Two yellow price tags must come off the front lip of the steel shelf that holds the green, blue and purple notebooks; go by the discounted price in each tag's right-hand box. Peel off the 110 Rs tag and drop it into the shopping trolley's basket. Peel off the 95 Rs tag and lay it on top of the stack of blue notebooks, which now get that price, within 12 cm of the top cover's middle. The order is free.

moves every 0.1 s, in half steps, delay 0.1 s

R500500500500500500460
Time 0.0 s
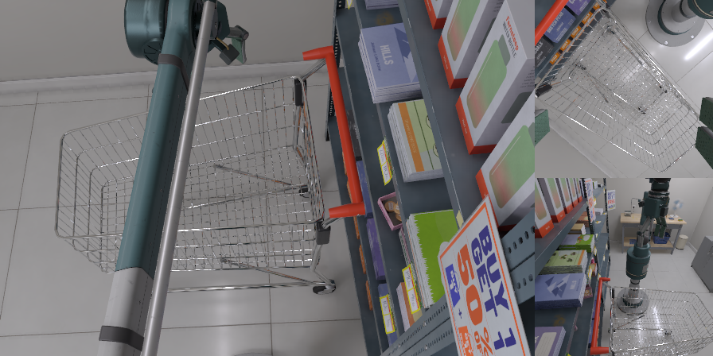C565 R457727408500600500432500426164e443650247

R507506498499502494460
R519516495500506487460
R533524491499508479500
R546530489500512472500
R550534490501514467460
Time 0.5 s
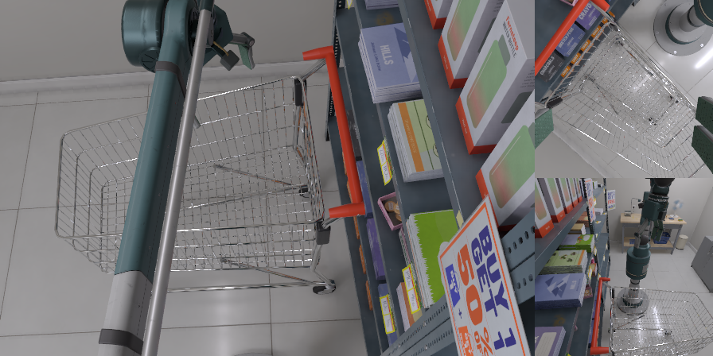C565 R462731406511599500429508430149e443650246

R551536488500514466460
R551536485500514466460
R552536484501514464460
R552534481502514463460
R552534481504514464460
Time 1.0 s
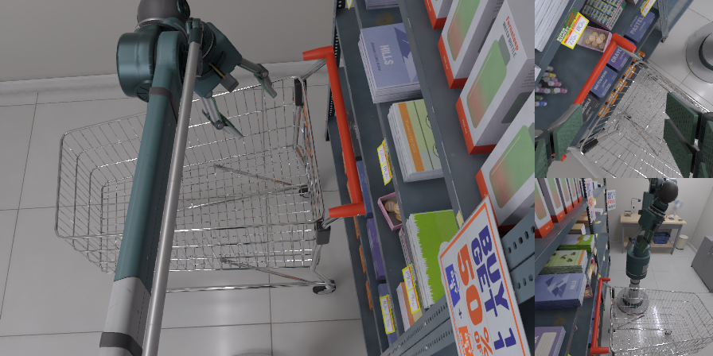C565 R477741402541591498426532440089e444650244

R553534477503514466460
R553534471505512465460
R551532470505512465470
R552530463505512465500
R554530464508512465500
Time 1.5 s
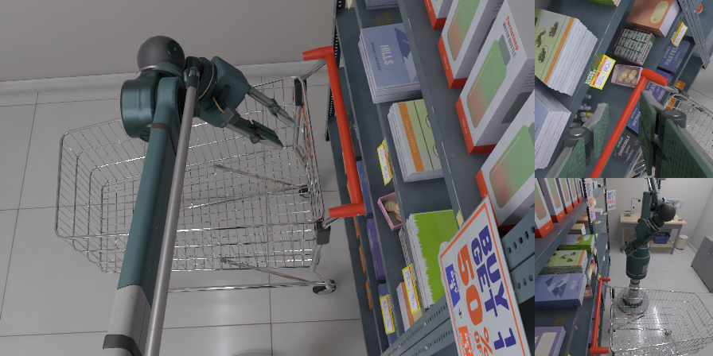C565 R491751395568574495434557451038e444650244

R554528454510512466500
R554528451510510466500
R554526448510510466500
R553522443511510465500
R554520438513510466500
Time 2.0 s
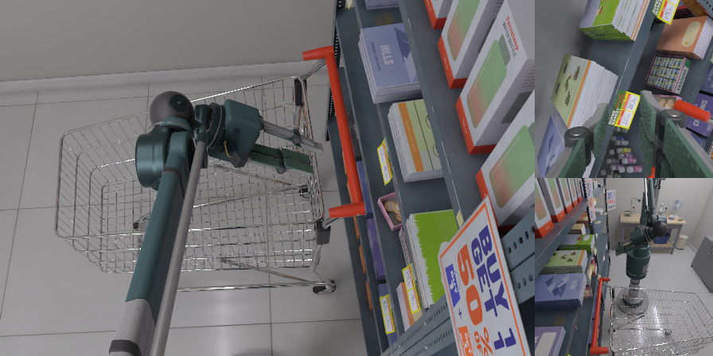C565 R506758381587549494452580463038e444650244

R555518431514508467500
R556518427514508467500
R554514423514508467500
R552512421513506469500
R552510416514506467500
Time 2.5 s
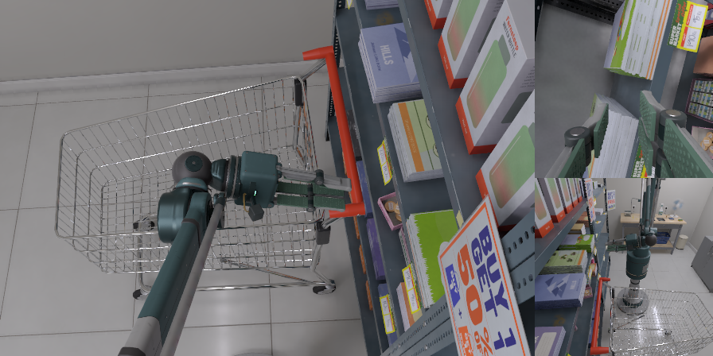C565 R522763361598521494478595478038e444650245

R553508414514508467500
R553506411516508469500
R551502410516506469500
R547500412514506470500
R544498417515508473500
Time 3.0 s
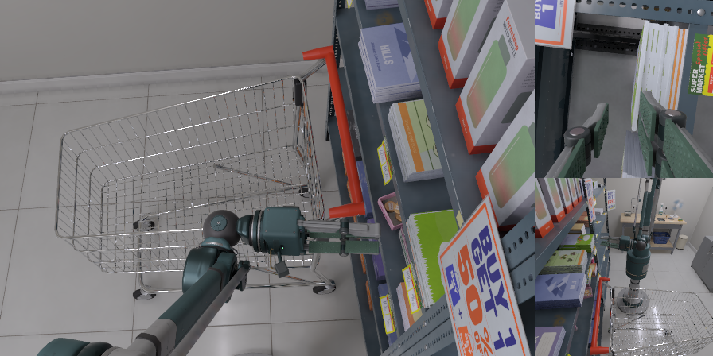C565 R536764337599491492508599493038e444649256

R535498430514508477500
R525498448508506484500
R514498467505506491500
hold
hold
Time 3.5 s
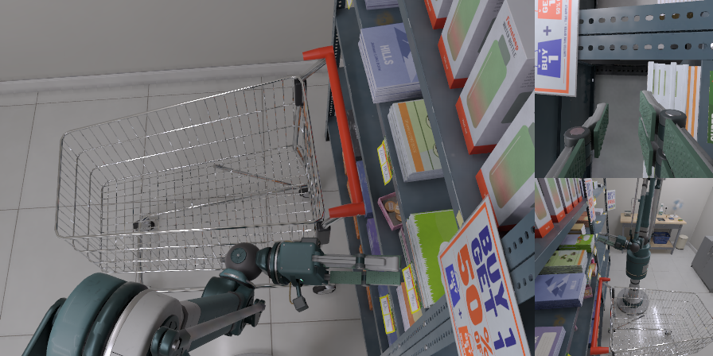C565 R543764322596476488525597500038e450650273

hold
hold
R500504500e500504503
R500512500e502512504
R500522500e500524503
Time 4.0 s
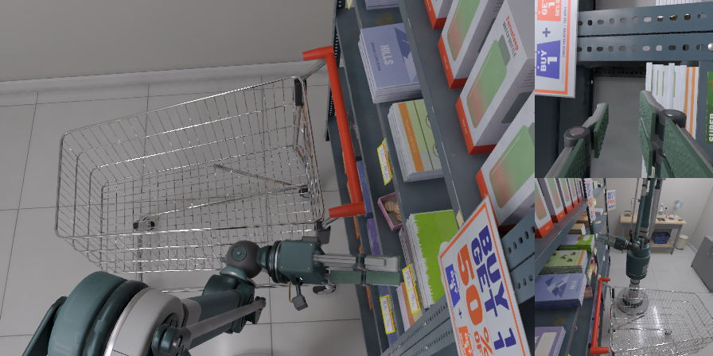C565 R543764323596476487524597500038e450651273

R501534498e500534500
R501542498e505540512
R500550500e508544528
R498550499e508544522
R500544503e502542507
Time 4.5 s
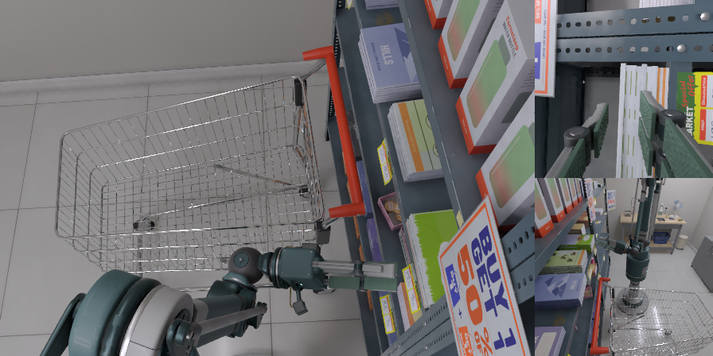C565 R543776322596476487524597500038e451660276

R500540500e498540496
R500540500e497540495
R500540500e498540496
R500540500e500540500
R500542500e500540503
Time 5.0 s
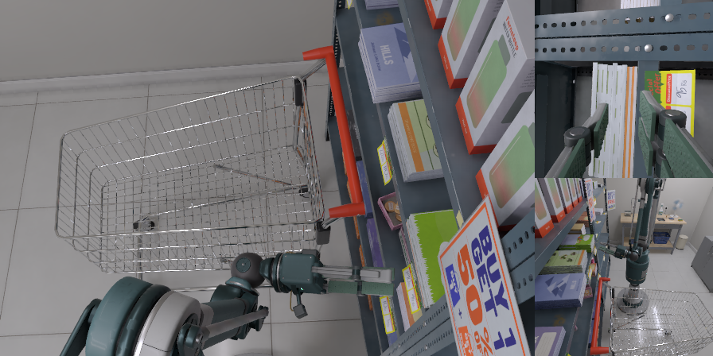C565 R543787322596476487524597500038e451672277

R500542500e502540504
R500540500e500540497
R500540500e500540497
R500540500e500540500
R500540500e498540496
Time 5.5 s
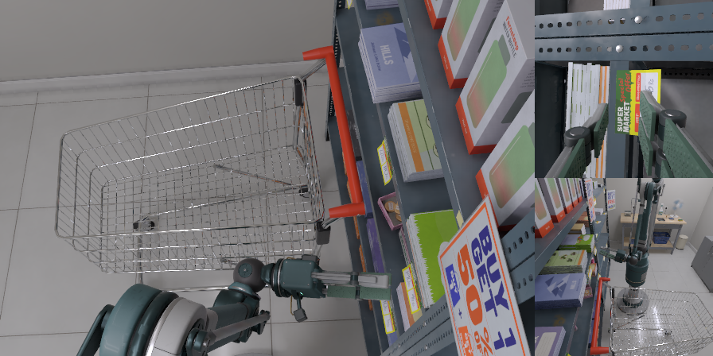C565 R543799323596476487524597500038e451683278

R501540498e500540497
R500538500e498540493
R500532500e492538475
R500522500e492528475
Re496512489
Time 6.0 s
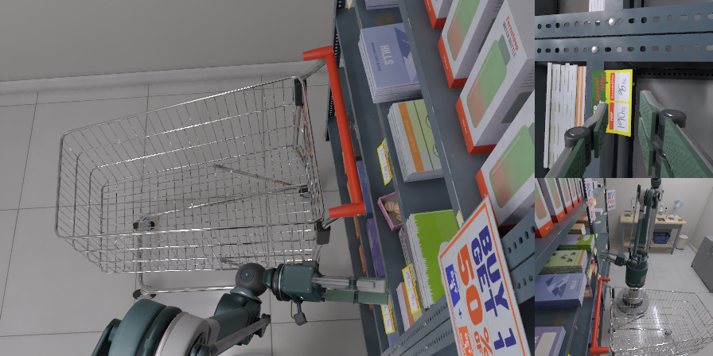C565 R543809323596476486524597500038e450695275

hold
hold
hold
hold
R519494495498492499500
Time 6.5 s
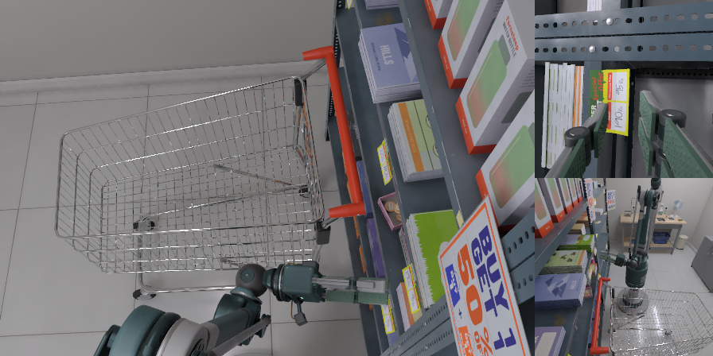C565 R543809323596476487524597500038e450696273

R540486492496484499500
R546486489496482499500
R539488494496482499500
R532490496497486500500
R524488494499492502500
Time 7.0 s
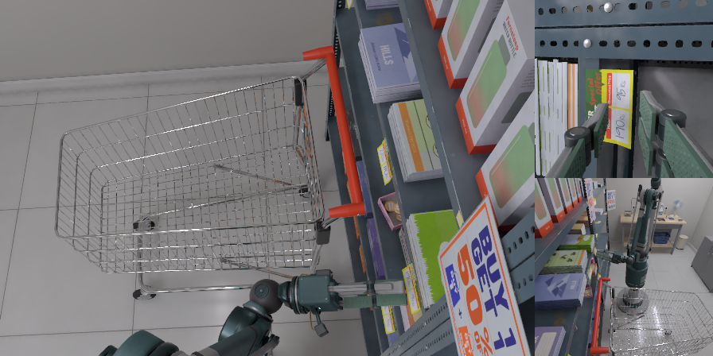C565 R554806321597475500525597501038e448695263

R511486499
R498484499
R497488500
hold
hold
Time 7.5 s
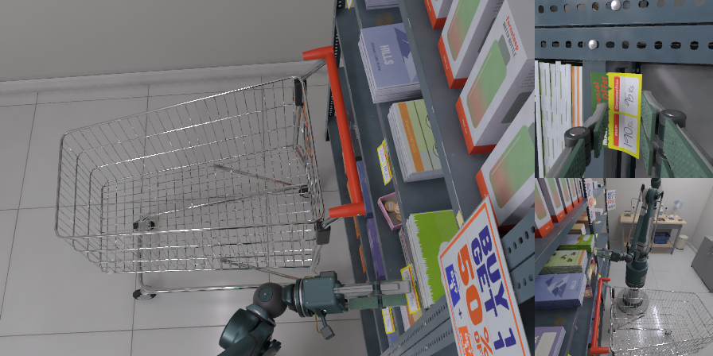C565 R556803320597476502524597501038e441695252

R500500500498500499462
hold
hold
hold
hold
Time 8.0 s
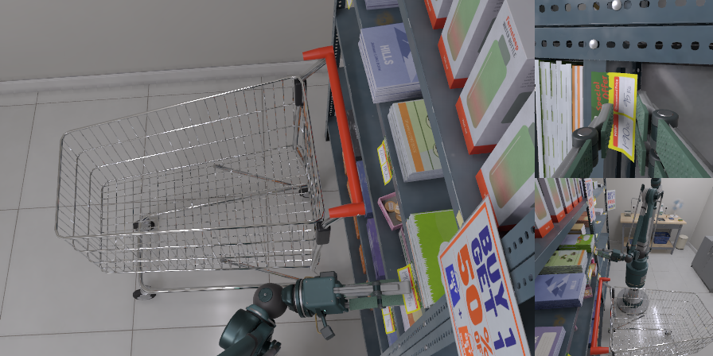C565 R555803320597475502525597500016e442695252

hold
hold
hold
R500500500
R489498501502504501500
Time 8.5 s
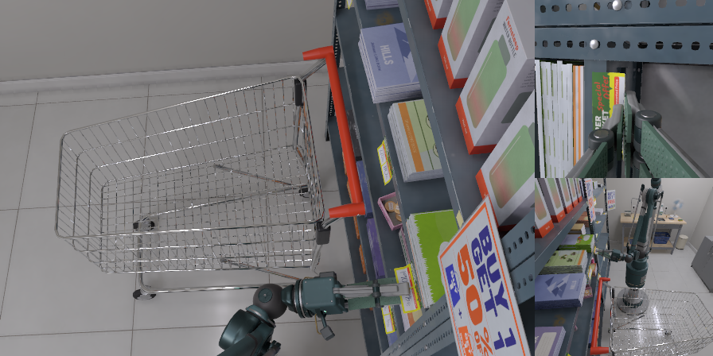C565 R555803320597475502525597500000e442695252

R477496502502508501500
R472494503503510500500
R471494504503512500500
R465496510504518498500
R460498516506524499500
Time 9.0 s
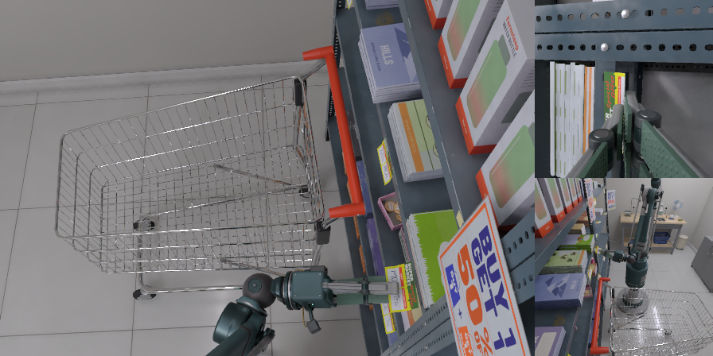C565 R548801321597476493524597500000e441695250

R462502518506524499500
R467504512506518499500
R482502506503510500500
hold
R500500500
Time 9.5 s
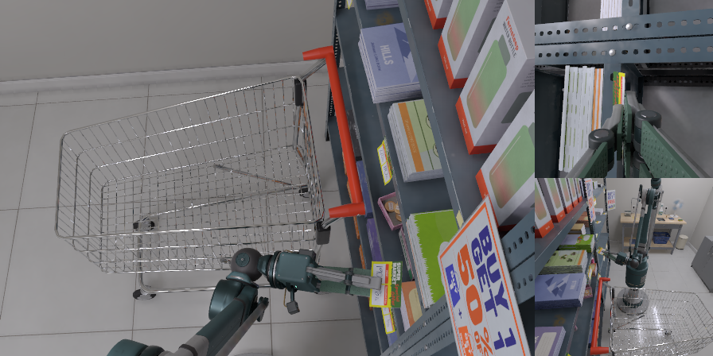C565 R540802324595477478524597501000e445695261

hold
R499498504
R494492523
R486484548497500503500
R478474573498500506500
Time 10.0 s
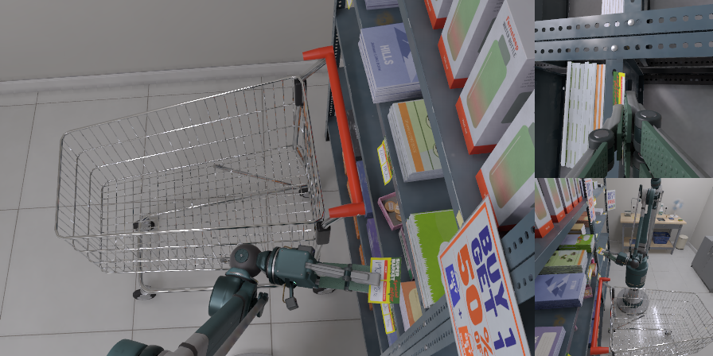C565 R539800328595477478523597500000e445695261

R472468586498498506500
R469464594495496506500
R469462594495496506500
R472460593496496507500
R473458595496494507500
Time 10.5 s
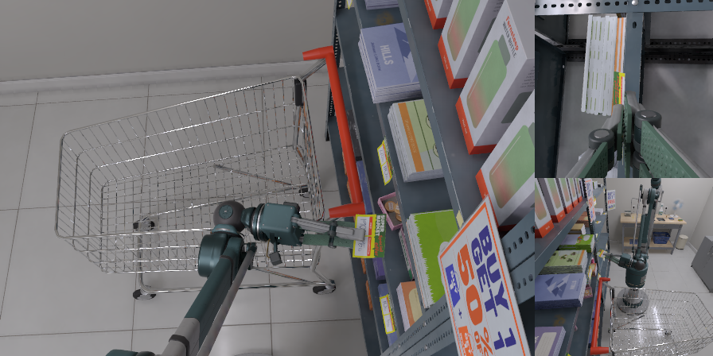C565 R531791352597485479515599498000e444695259

R472456593495494509500
R473456595497494510500
R476454594497494510500
R480452593497494510500
R483450592497494510500
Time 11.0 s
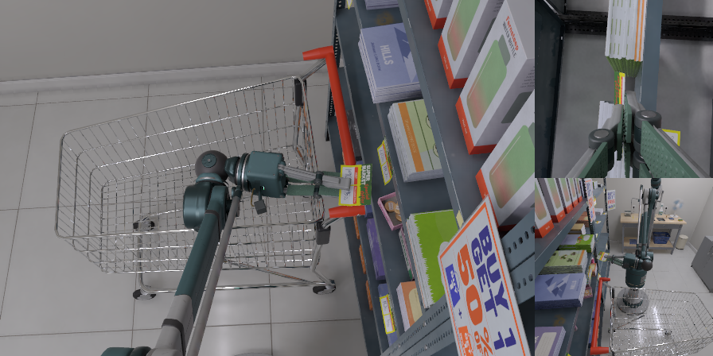C565 R524779378598496482503600495000e444695260

R487448593497494510500
R490448593498494512500
R493448593500492513500
R496446593498492514500
R500446591498492514500
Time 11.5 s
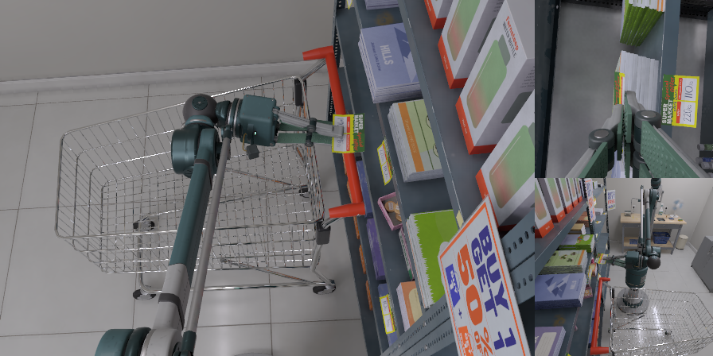C565 R520764403598509485490599494000e444695267

R506446593498492514500
R510448594500490516500
R518450593500490518500
R528454591502490520500
R539460590501490521500
